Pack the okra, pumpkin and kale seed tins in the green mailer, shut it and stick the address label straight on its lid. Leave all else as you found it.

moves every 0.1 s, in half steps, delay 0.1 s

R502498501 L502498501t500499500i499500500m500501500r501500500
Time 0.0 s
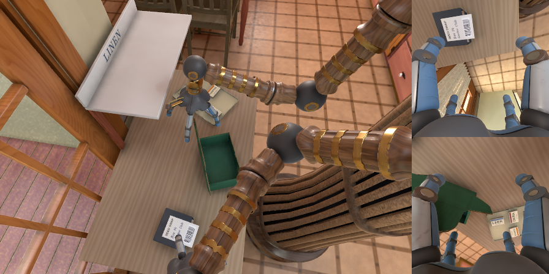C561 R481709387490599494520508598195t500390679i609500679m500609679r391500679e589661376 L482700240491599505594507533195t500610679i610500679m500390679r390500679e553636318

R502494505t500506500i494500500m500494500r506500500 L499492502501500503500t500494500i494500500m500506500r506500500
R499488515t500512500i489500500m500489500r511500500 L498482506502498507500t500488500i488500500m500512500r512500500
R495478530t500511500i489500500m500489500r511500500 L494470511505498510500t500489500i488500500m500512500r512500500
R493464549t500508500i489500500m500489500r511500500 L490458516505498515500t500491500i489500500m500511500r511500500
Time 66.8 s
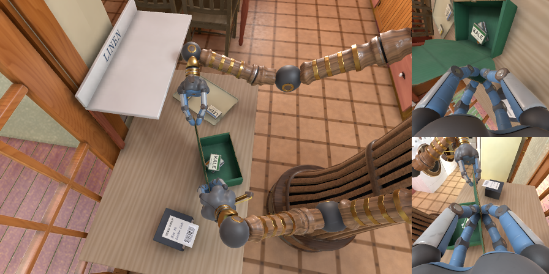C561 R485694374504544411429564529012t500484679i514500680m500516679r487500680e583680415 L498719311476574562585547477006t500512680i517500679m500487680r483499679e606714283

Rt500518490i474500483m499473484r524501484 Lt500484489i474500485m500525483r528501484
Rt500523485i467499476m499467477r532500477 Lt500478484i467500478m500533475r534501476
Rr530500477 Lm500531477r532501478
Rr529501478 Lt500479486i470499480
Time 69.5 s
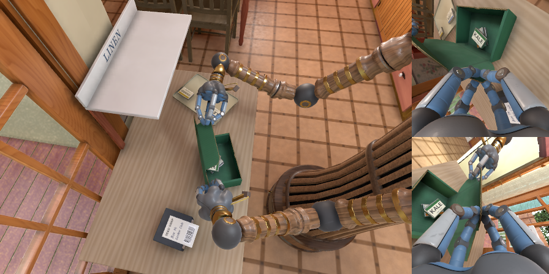C561 R497700376477525406405471516003t500488678i511501678m500511678r489498678e609705412 L498719311484575564590539478001t500510678i512502677m500490678r487499678e602712283

R511520504499500538500i469493477 L501498498501500496500
R509520503499500538500 L501498498501500496500
R508522503500500536500 L501498498501498496500
R508522503500502536500 L503498499499498496500
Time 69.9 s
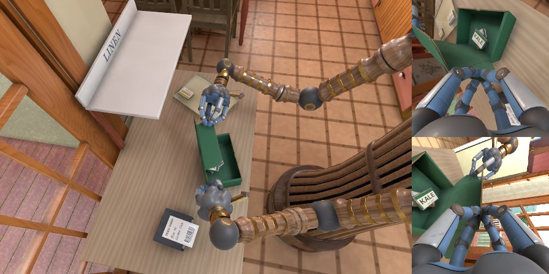C561 R498704377471517406417447516003t500488678i511501678m500511678r489498678e616710410 L497719311486575565590537478001t500510678i512502677m500490678r487499678e600711283

R508520503499502538500 L503498499500500494500
R505520504499502538500 Lt499479486i469494477m498530478r529507480
R501522503497504537500i470492477m501473481r530507477 L501498498501500496500
R501522503497504537500 L501498498501498496500
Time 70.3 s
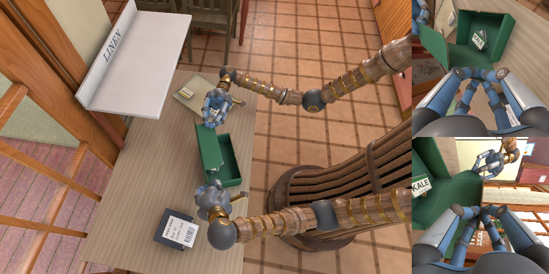C561 R499708377467507406435426517003t500488678i511501678m500511678r489498678e620712409 L498719311488575565591534478001t500510678i512502677m500490678r487499678e599711283

R501520503500504536500 L501496498501498496500
R499520502500504536500 L503496499501500496500
R499520502497506537500t500521485i470491478 L503498499502500494500t499479486i468493477r529508481
R497520501498506535500
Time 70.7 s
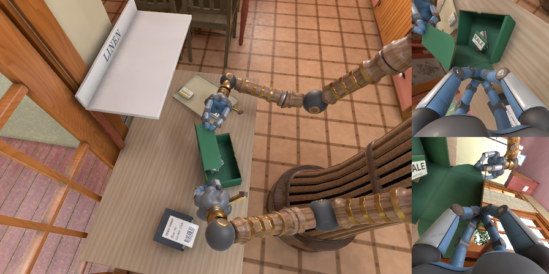C561 R498712377465496406458411519003t500489678i511501678m499511678r489498678e622713408 L497719311490575565592532478001t500511678i512502677m500490678r487499678e598710283

R497516501499504527500 L503498497499500496500
R499508502500504517500i470490478m502474482r531508477
R502502501501504503500 Lt499479485i468492476m498529478r528509480
R506496502502502490500 L503498497502498501500
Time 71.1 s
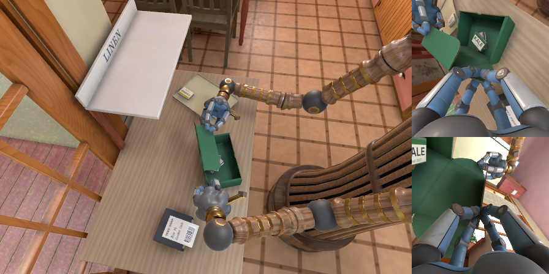C561 R498714377465489407474406521003t500489677i511501678m499511678r489498678e621713408 L497719311491575565593530478001t500511678i512502678m500490678r488498678e597709283

R507488505502500477500 L503498497501498504500
R507482505503498467500 L505496498498500506500
R507482505505498463500i470489478r531509477 L505496498498500506500t499479485r528510480
R505480504505498463500 L503498499499500508500t499479485
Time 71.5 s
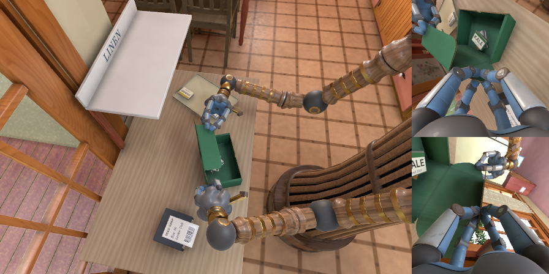C561 R498712377465497406456412519003t500489677i511501678m500511678r489498678e622713408 L498719311488575565592533478001t500511678i512502678m500490678r488499678e599710283

R503480503502500465500 L503498499499500508500t499479485
R503480503502500465500 L503498497500498506500t499479486i468492476
R501480503503498463500t500522485i470488479m502475483r531510477 L503498497499498508500t499479486
R499478502503500463500 L503498497497500508500t499479486r528510481
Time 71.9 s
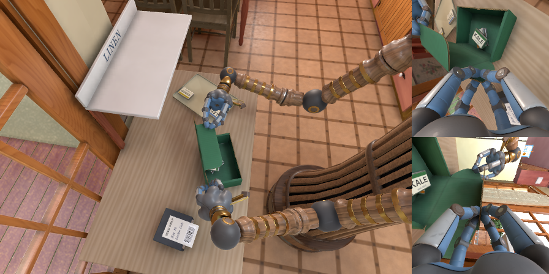C561 R499708377467508406434427517003t500489677i511501678m500511678r489498678e621713409 L498719311484575564590539478001t500511678i512501677m500490678r488499678e601712283

R499478504503500463500 L503496499497500508500t499479485m498529478
R497480503501500462500 L503498497499498508500t499479485
R497478501503500463500 L505498498499498508500t499479485r528510480
R496478501502500465500 L505498498499500508500t499479486
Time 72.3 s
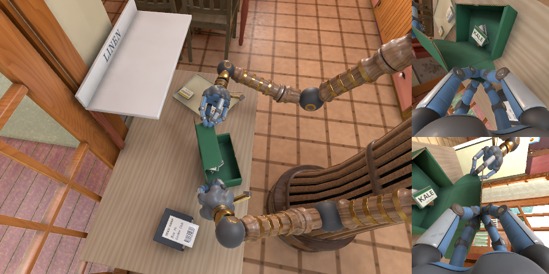C561 R498704377472517406416449516003t500489677i511501678m500511678r489499678e617710410 L498719311479575563587544477001t500510678i512501677m499490678r487499678e604713283

R497484501501502473500 Lt498479486
R497490501502502484500 L503498497499498504500t498479486i468492476
R501492503501500492500t500522484i470488478m501475483r530510477 Lt498479486
Lt498479486
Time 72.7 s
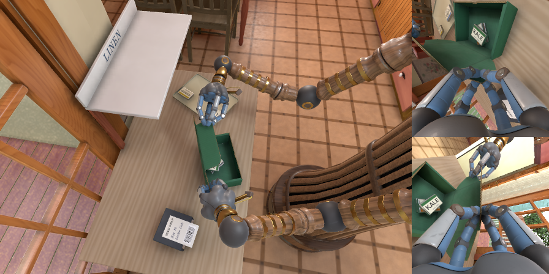C561 R497702376475523406408464516003t500489677i511501678m501511678r489499678e613708411 L498719311476575562585547477001t500510678i511501677m499490678r487500678e606714283

L501498498t498479486
R501498503 Lt498479486
R503498499 Lt498479486
Lt498479486
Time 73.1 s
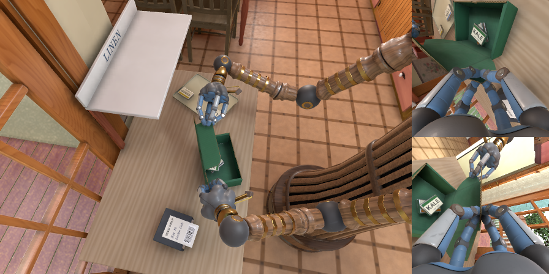C561 R497702377475523406408465516003t500489677i511501678m501511678r489499678e612707411 L498719311476574562585547477001t500510678i511501677m499490678r487500678e606714283

Lt498479486m500529479
Lt498479486
Rt500523484i470487478 Lt498479486
Lt498479486
Lt498479486
Lt498479486
Rt500521484i471488478m500477485r529509478 Lt500480486i469492476r527511481
Rt500510493i486493491m500489493r514505491
Rt500499500i501499500m499501500r499501500 Lt498479486i468492476r528510481
Rt500498500i502499500m499502500r497502500 Lt498479486
Rt500498500i502499500m499502500r497502500 Lt497479486
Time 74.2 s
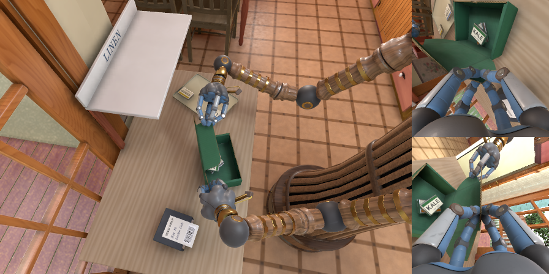C561 R497702376475523406408465516007t500487678i513501678m501513678r488498678e612708411 L498719311476575562585547477001t500510678i511501677m499490678r487500678e606714283

Rt500498500i502499500m499502500r497502500 Lt497479486
Rt500497500i503499500m500503500r497501500 Lt497479486
Rt500490500i511498500m500510500r489501500 Lt497479486m501529479
R503498499t500488501i516498500m500512500r485501500 Lt497479486
Ri512499501r489501501 Lt497479486
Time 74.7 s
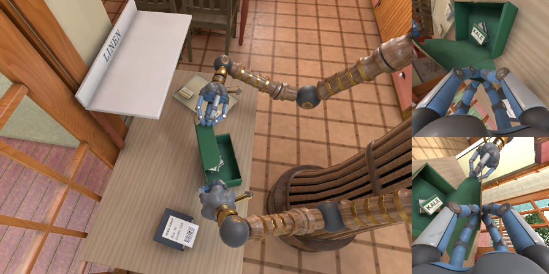C561 R497702376475523406408465516016t500482678i517501678m500518678r483500678e612708411 L498719311476575562585547477001t500511678i511501677m499490678r487500679e606714283

Ri506500501 Lt497479486
Ri500500501r499500501 Lt497479486
Ri499500500m500501501 Lt497479486
Lt497479486
Lt497479486
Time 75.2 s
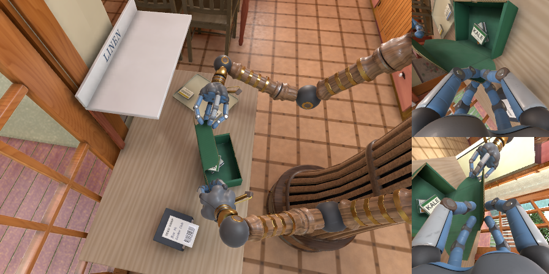C561 R497702376475523406408465516036t500472679i528500679m500528679r472500679e612708411 L498719311476575562585547477001t500511678i511501677m498490678r487500679e606714283

R504496508 Lt497479486
R507494522 Lt497479486m502529479
R510490538 Lt497479486
R513488552501502498500 Lt497479486
R507490556502506490500 Lt497479486
